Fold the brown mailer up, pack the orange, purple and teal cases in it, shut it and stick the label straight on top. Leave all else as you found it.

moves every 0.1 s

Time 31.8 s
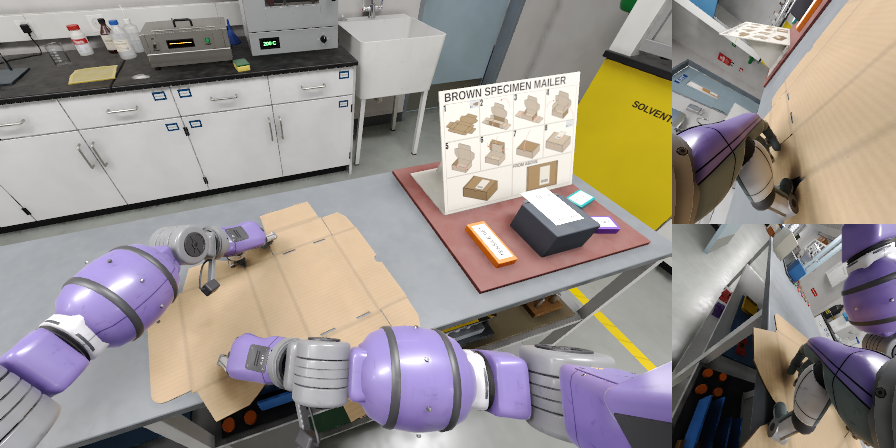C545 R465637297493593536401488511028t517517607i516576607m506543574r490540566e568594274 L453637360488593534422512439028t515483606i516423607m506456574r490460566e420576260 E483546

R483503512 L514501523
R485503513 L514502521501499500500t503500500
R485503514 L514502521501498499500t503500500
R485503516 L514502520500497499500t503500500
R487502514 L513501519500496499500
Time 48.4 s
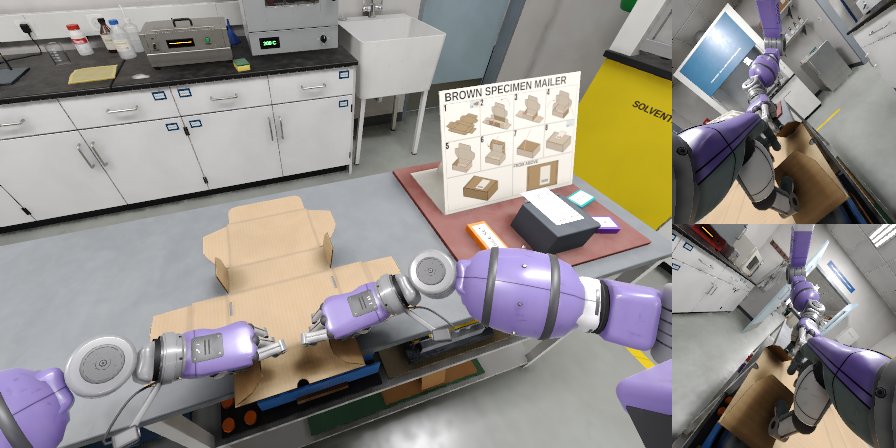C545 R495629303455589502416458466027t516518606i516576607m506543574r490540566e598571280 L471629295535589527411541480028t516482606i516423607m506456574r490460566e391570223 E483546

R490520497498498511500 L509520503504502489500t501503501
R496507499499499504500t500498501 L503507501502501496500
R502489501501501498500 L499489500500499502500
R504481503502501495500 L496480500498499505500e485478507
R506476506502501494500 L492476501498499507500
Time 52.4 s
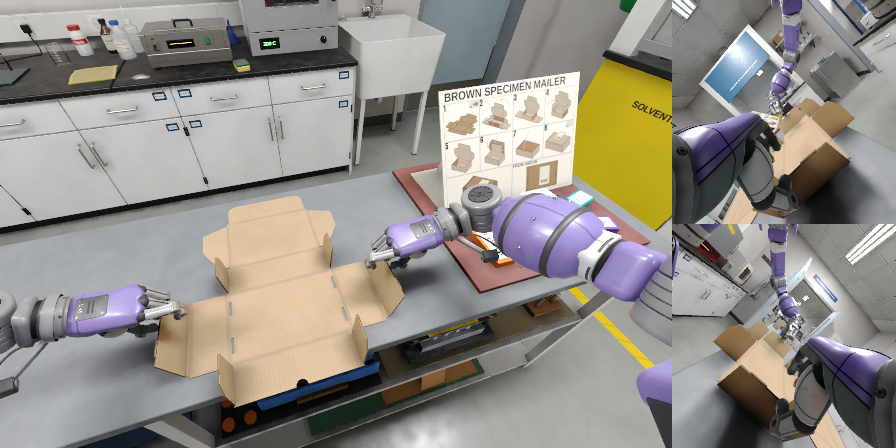C545 R522620336449586501419452466023t515521605i516576607m506543574r490540566e596568286 L430620307542586529414548482024t515479605i516423607m506456574r490460566e389565225 E483546

R481505494t501497501 L518505505t501503501
R483509495t501495502e495504502 L516508505500500500500t502505502e503504505
R487512496500500499500t501492503 L514511504500499501500t502507502e503503504
R493508500501501497500 L507513502499499503500t502508502e502502503
R499509500502501494500t500498501 L501510500499499505500t501504501
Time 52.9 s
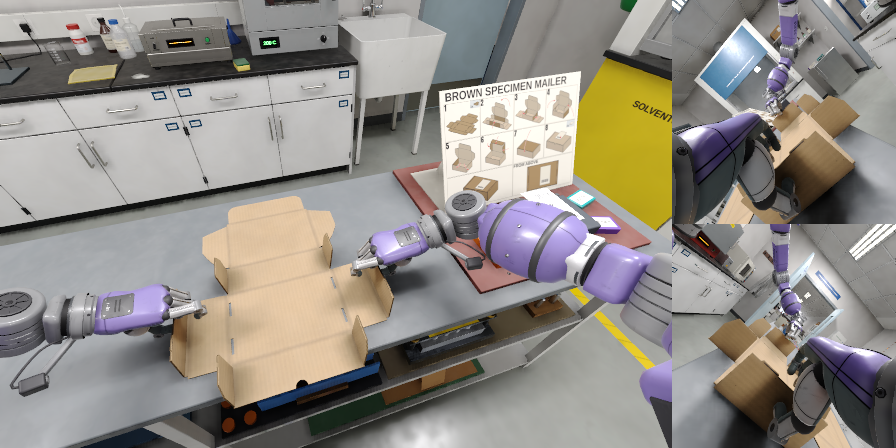C545 R516624334452588502417455466029t516516607i516576607m506543574r490540566e594569286 L436624309539588528413545481029t517484607i516423607m506456574r490460566e390566226 E483546

R502511500502501493500 L498512499498499506500
R502511501502501494500 L498511500498499506500t500501500
R501512501502501494500 L499512500498499506500
R500511500502501494500t500501499 L500510500498499506500t499499499
R498505499502501495500t500502499 L502506501498499506500t499498499
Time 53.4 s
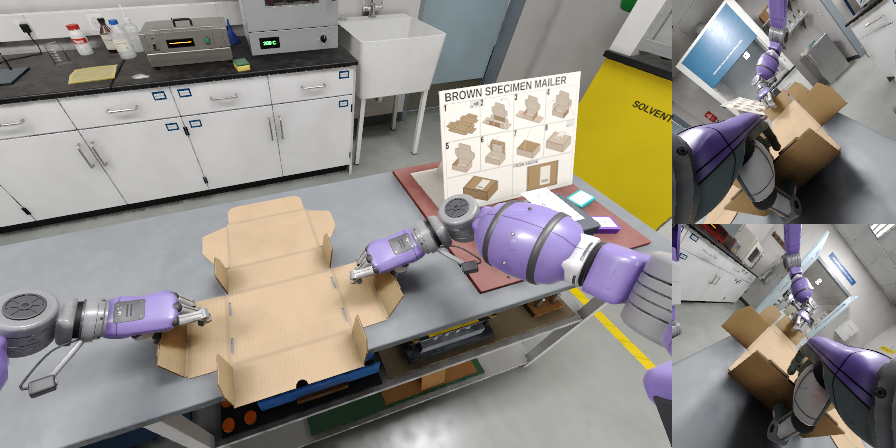C545 R517630334462592506412466466029t516516607i516576607m506543574r490540566e594568287 L435630309528593526408534478031t517485607i516423607m506456574r490460566e390566227 E483546

R495499499502501495500 L505500502499499506500t499498499
R492493498502502492500 L507492502498498508500t499498499
R490487497503502489500 L509487503496498511500
R489482497503502488500t500502499 L511482504496498512500t499498499
R487480497503502488500t499502499 L514480505496498512500
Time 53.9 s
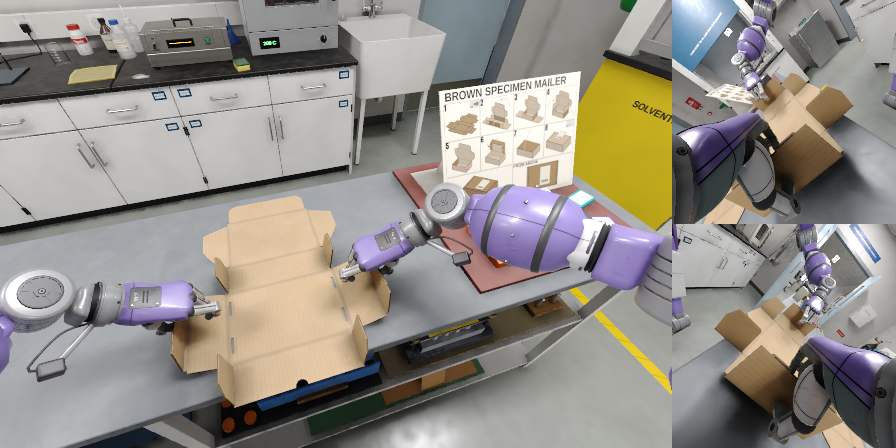C545 R514624334480597512406484468028t517516607i516576607m506543574r490540566e596563289 L438624310510597521405515474029t516484607i516423607m506456574r490460566e387560230 E483546

R483479495503502490500 L516479505497498510500e497481515
R480480494503502492500 L519480506498498507500t499498499e499484516
R478482493 L522482507499499504500
R476485492500500498500 L525485508499500502500t499498499
R474489492 L526489508
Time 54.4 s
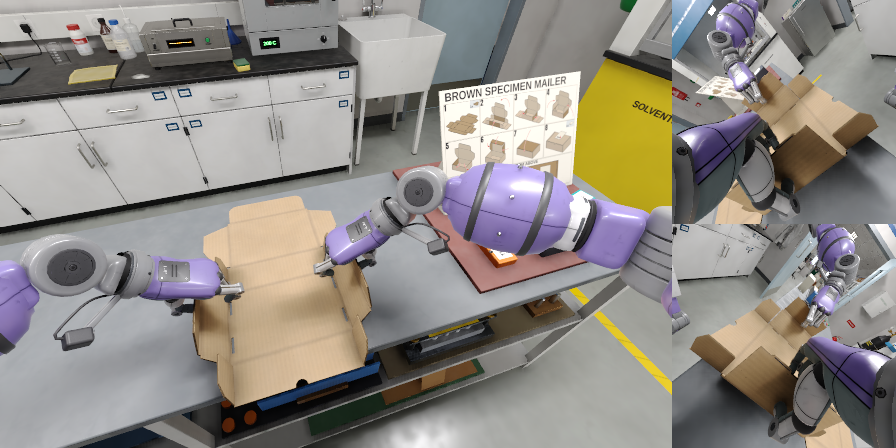C545 R503615331490598515405495470028t516517607i516576607m506543574r490541566e592559295 L448615313499598518404505471029t516484607i516423607m506456574r490459566e387553238 E483546

R477493493500500500500r500499500e488499509 L523493507
R498500500m500500501 L502500501t499497499r501501500
R520505506 L480506494
R531510509500500501500 L469511490501500498500r501501501
R533512510499500502500 L467512489t500499499r500501501
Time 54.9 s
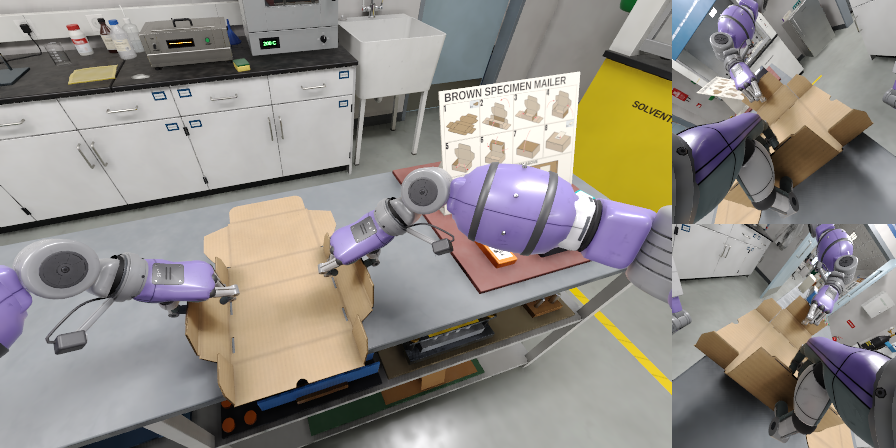C545 R508617332489598515405494470026t516518606i516576607m506543575r490540566e593558294 L443617312501598519404506472026t515481606i516423607m506456574r491460566e387554236 E483546

R533509510499499503500 L467509490501500497500
R531502509499499503500t500499500 L469501491501500497500t501501500r499500500
R525486508499500503500 L475486492500500497500t501502501
R517470506499500503500 L483471494500501497500e492484488
R510458503499499502500 L490458497501501497500e492480491
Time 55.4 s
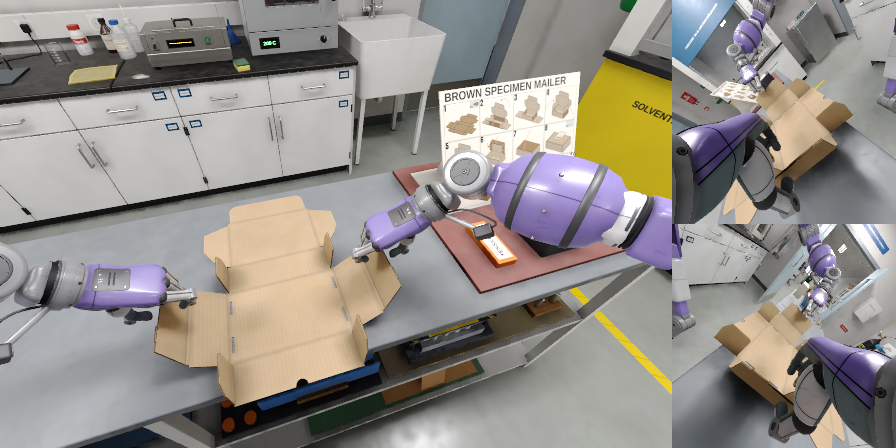C545 R521610336483598513406488469027t516518606i516576607m506543575r490540566e601555289 L430610308506598520405512472028t516482606i516423607m506456574r490460566e383551227 E483546

R505455501499499502500 L495455499
R501471500 L499471499500500499500
R500490500 L500490500
hold
hold
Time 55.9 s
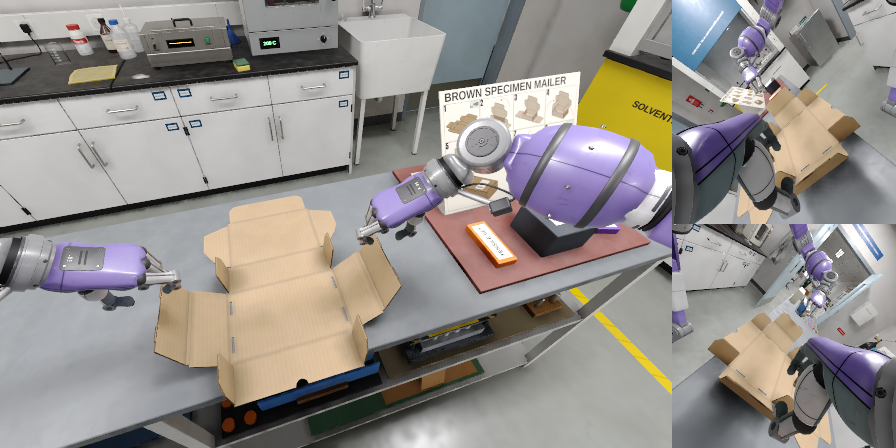C545 R522600336482598513406487468027t516518606i516576607m506543575r490540566e603550289 L430600308508598521405513473028t516482607i516423607m506456574r490460566e381546225 E483546

L500500500
Rt501498504i500503506m500500504r500500501
Rt504491513i500512515m500501520r500499513
Rt500481517i502523517m498529544r498511539
Rt499476513i504524510m498555545r497547553
Rt498480505i505515502m499554529r496564541
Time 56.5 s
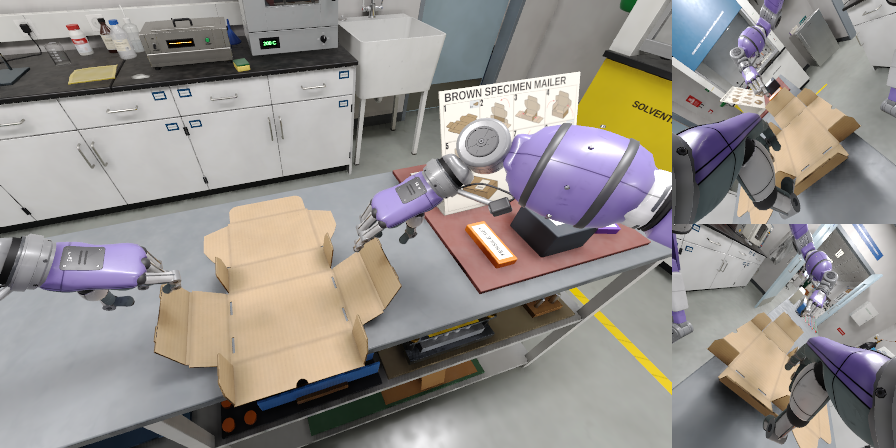C545 R522600336482598513406487468068t517500624i518600625m504566618r488549605e603550289 L430600308508598521405513473028t516482607i516423607m506456574r490460566e381546225 E483546

Rt499489500i503506499m500537508r499550518
Rt499495499m500517500r501527501
Rr501511498
Rm500504499
Lt514492502i500492504m500500507r500500501
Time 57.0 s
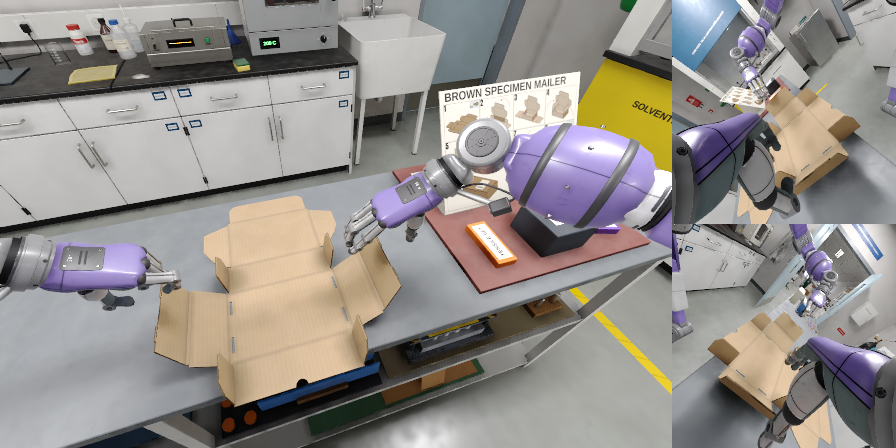C545 R522600336482598513406487468096t515488623i521606624m504606626r488605622e603550289 L430600308508598521405513473028t516482607i516423607m506456574r490460566e381546225 E483546

Lt537476502i501470508m499490532r500501515
Lt550456491i503447498m497447551r497474547
Lt540441476i509446487m498403529r494423547
Lt511438467i508466485m500401496r493402519
Lt490454473i508484488r495418485
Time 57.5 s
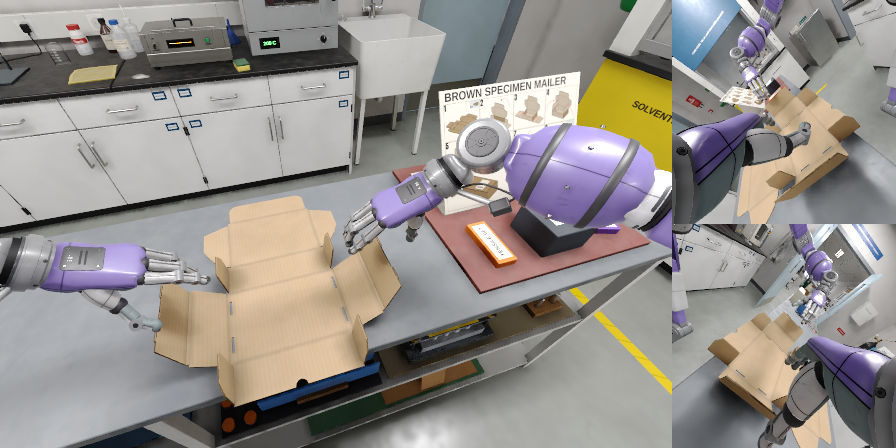C545 R522600336482598513406487468096t515488623i521606624m504606625r487606622e603550289 L430600308508598521405513473042t573423589i523363603m504369620r484395620e381546225 E483546

Lt486475485i503497497m501483487r499466483
Lt492492496i501508505m500504502r500492493
Lt499499500i498530514m500523513r501510507
Lt502503504i497549510m500545512r502532512
Lt504505504i498544501m500554502r503549507
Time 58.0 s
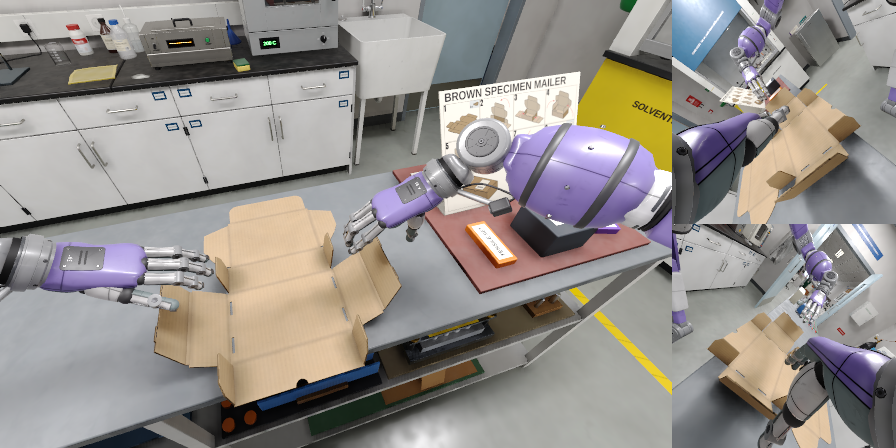C545 R522600336482598513406487468096t515488623i521606624m504606625r487606622e603550289 L430600308508598521405513473004t561399576i524388612m505373618r484372610e381546225 E483546

Li499529495m500543493r503548497
Lt502503502r502529493
Li500507497
Lr500504498
R498500498500503500500t500507501i500497501m500497500r500497500 L502500501t498499500
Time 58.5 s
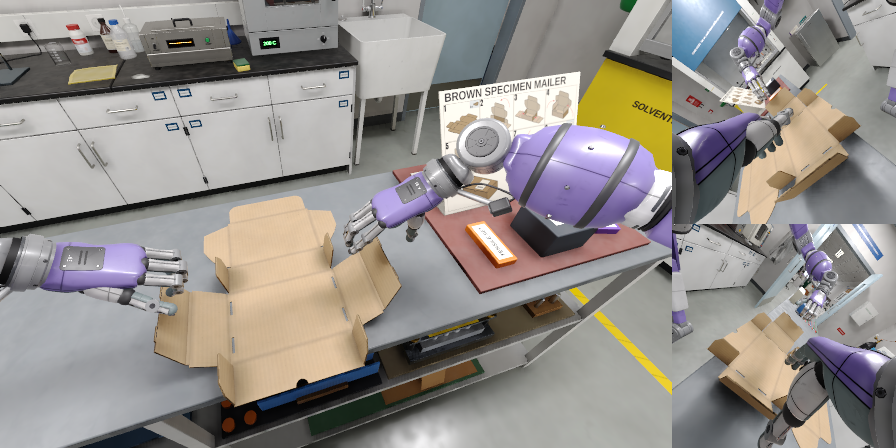C545 R522600336482598513406487468096t515488623i521606624m504606625r487606622e603550289 L430600308508598521405513473000t564403580i523419606m505416611r487420607e381546225 E483546

R487503485497515501500t500513501i500492501m500491500r500492500 L509501505498500501500t501501500
R476506471495527502500t500516501i500489501m500487500r500488500 L516502509496500501500
R474506468495530502500t500513500i501487500m500487500r500488500 L518503509496500501500
R474505469495529502500t500513500i501489500m500488500r500488500 L516503509496500502500
R475505470495527503500t500514500i500488500m500488500r500488500 L515502509496500502500
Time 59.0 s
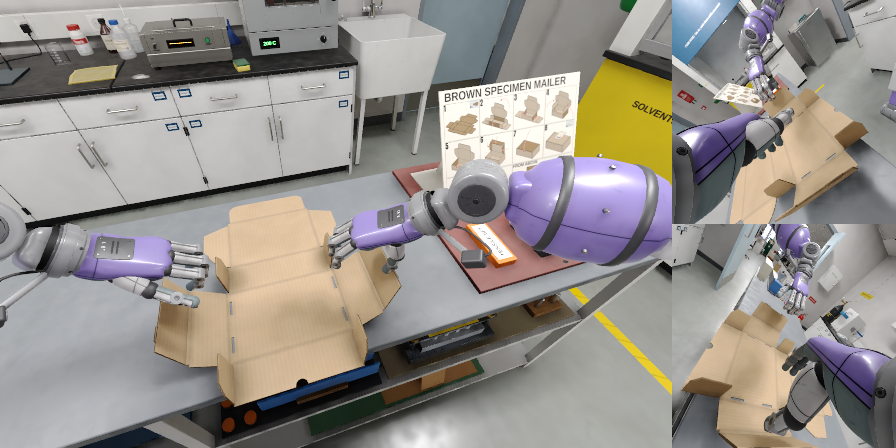C545 R511602324486598512402484511068t515507624i521590625m504590625r488591622e607549285 L437601311506599515404510472000t564404580i523420605m505416611r487421606e384547233 E483546

R474505470495526503500t500515500i500488500m500488500r500488500e494525495 L516502509497500501500
R474505471495528503500t500513500i500488500m500488500r500488500e486541494 L516502508497500501500
R470509475495532503500t500510500i500488500m500488500r500488500e472555495 L517503509496500502500
R464512479494534503500t500508500i500488500m500488500r500488500 L519503511495500502500
R462514478494536502500t500502500i500495500m500495500r500495500 L519504511495500502500e512499523
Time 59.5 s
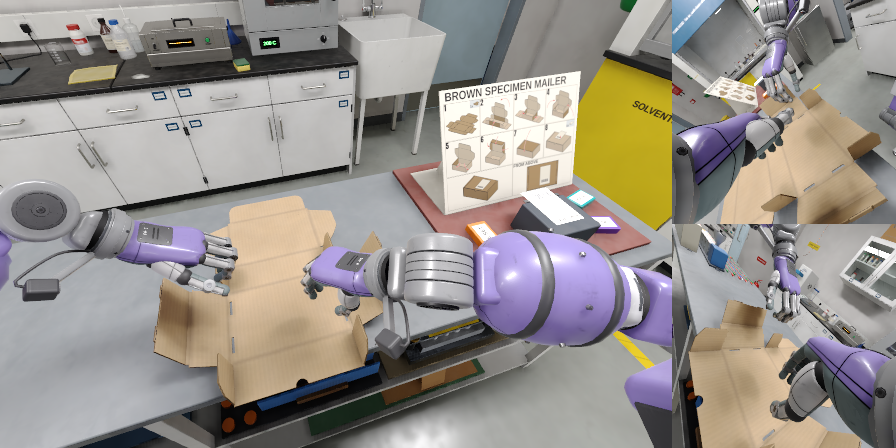C545 R495607309486599510423483562031t515525624i521572626m504572625r488572622e596572282 L446602316503600507404505471000t565404580i523420605m505416611r487421606e388549243 E483546

R463514473494537502500t500502500i500494500m500495500r500495500 L518506511495500502500e512499522
R471512467497533504500t500504499i500496499m500498500r500497500 L516508509496500502500
R482511465502527505500t500499500i500498500m500499500r500499500 L513511507497500501500
R490513466513516508500t500505499i500497499m500499500r500498500e485523463 L510514505498500501500
R495517468525504511500t501514496i500492498m500496499e513510464 L507517503
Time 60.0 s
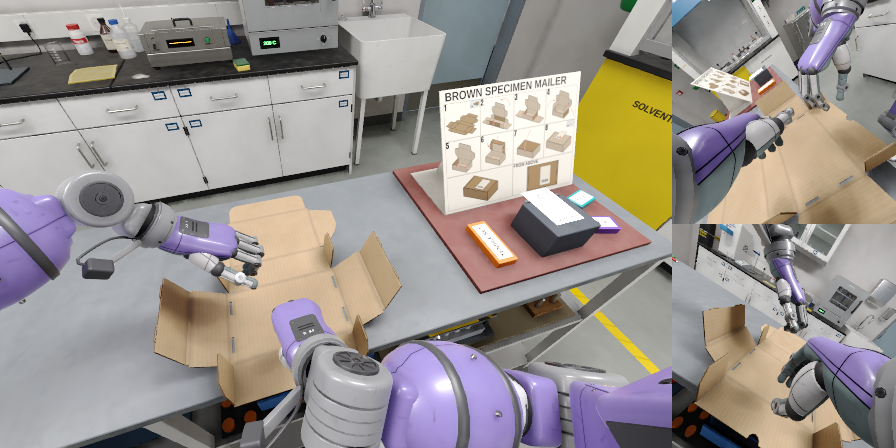C545 R482613293483597518467477591024t515528624i521566625m504568625r488568622e571597267 L454607320500600500404500471000t565404580i523420605m505416611r487421606e395550253 E483546

R497524473533497513500t500501500i500499500m500499500e525502467 L505520502
R495532476535495513500t500496501i500502501e519501473 L502523501
R494536480534494512500e506503481 L500524500
R495537482533493512500e492507487 L499524500
R495536484532494512500i500501500e479510491 L500524500
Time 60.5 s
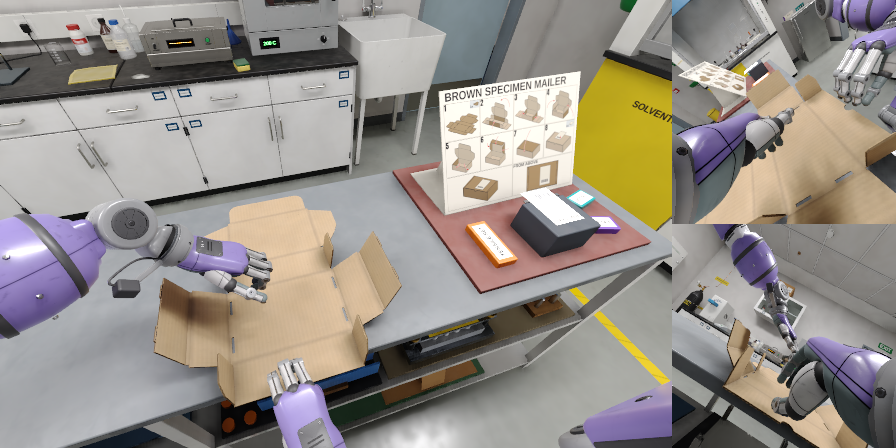C545 R479628282460563567474422557022t515528624i521565625m504566625r488566622e576599254 L455620321500600500404500471000t565404580i523420605m505416611r487421606e397556253 E483546

R495533486531495512500 L500521501
R496524490523495509500 L500517500
R498512495511497504500
L500501500
R501501501500500500500
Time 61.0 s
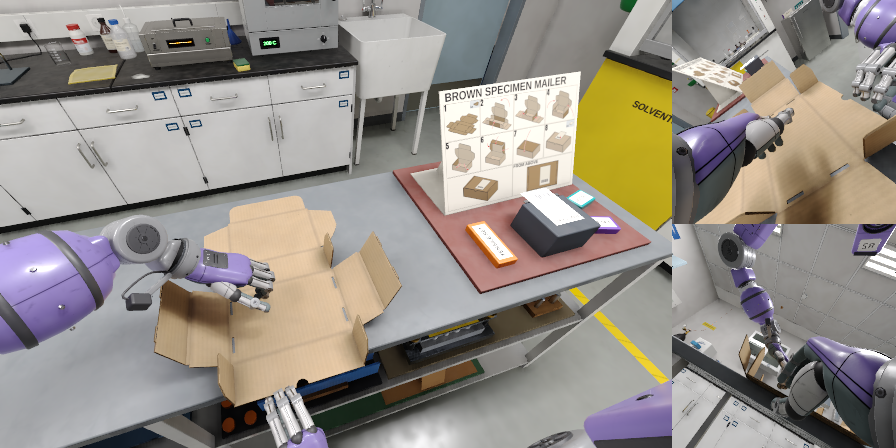C545 R477637278449532580483405527023t515528624i521566625m504566625r488566622e565603252 L455626321500600500404500471000t565404580i523420605m505416611r487421606e399559254 E483546

hold
hold
R499500503t500502500i500499500r500499500 L500512500
R499500505t500508498i500496499m500498499r500495500 L500524500
R498500508t500504500i500495500m500495500 L500527500
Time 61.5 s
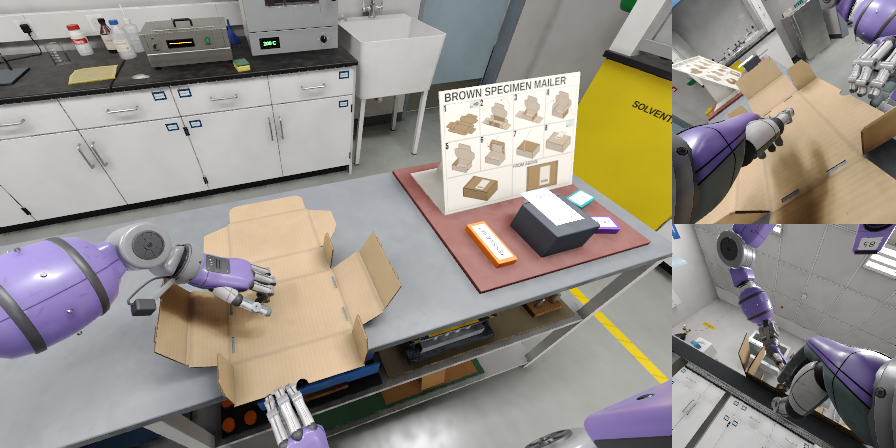C545 R477637279449532580483405527020t515530624i521565625m504566625r488565622e565603252 L455632321500600500404500471000t565404580i523420605m505416611r487421606e401562254 E483546

R497499510t500503500r500495500 L500521500
R496500514i500497501m500496501 L500515500
R495500516t500504499i500497499m500499499 L501510500
R497500511t502518494i499490496m500495498 L499506500
Rt499500500i500498500m500499500 Lm500498502
